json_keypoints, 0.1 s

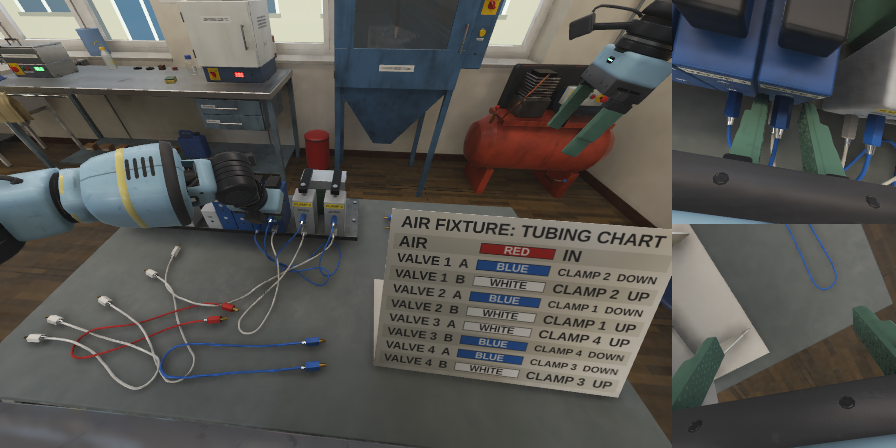R 621 -363 1190, 6 17 -98, 95 -31 0, 110. L 612 212 959, 52 -1 -86, -1 -100 0, 27. Base. Head 5 44. Camera 168 7 1371, 72 6 -69, 9 -100 0
{"right": {"points": [614.6, -383.2, 1307.8, 559.5, -343.0, 1189.6, 683.3, -382.7, 1189.9]}, "left": {"points": [550.1, 213.5, 1061.8, 611.8, 188.9, 959.1, 612.4, 235.5, 958.9]}, "base": [0.0, 0.0, 0.000], "head": [0.087, 0.768]}

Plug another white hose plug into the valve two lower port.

{"right": {"points": [614.4, -383.4, 1308.0, 559.3, -343.3, 1189.8, 683.1, -382.9, 1190.1]}, "left": {"points": [546.1, 214.1, 1067.8, 607.7, 189.5, 965.1, 608.3, 236.1, 964.9]}, "base": [0.2, 0.0, 0.000], "head": [0.089, 0.766]}
